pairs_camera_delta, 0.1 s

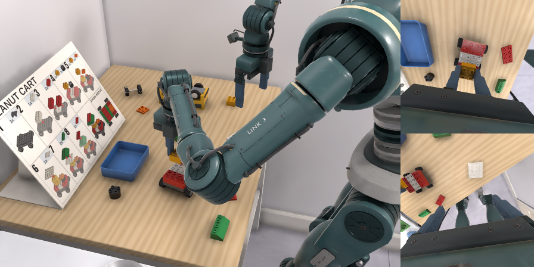R 140 -109 1209, -1 81 59, 61 -46 64, 110. L -59 52 1160, -1 81 59, 89 28 -37, 30. Base. Camera 840, 1 -81 -59

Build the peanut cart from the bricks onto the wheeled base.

R: position x=+0 y=+0 z=+0 | L: position x=+2 y=+19 z=+4 rotation rx=+0.2 ry=+1.1 rz=+0.5 grip=-12
